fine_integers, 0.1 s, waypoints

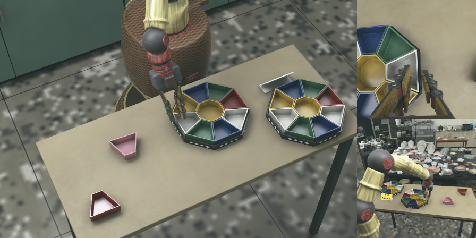R 527 -293 873, 39 1 -92, -12 -99 -7, 22. Camera 1572 -971 2439, -51 34 -79, 56 83 -1
52723,-29271,87325,-30315,2065,-6152,2199

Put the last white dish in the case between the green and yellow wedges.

51159,-28920,89821,-30295,2065,-6147,6000
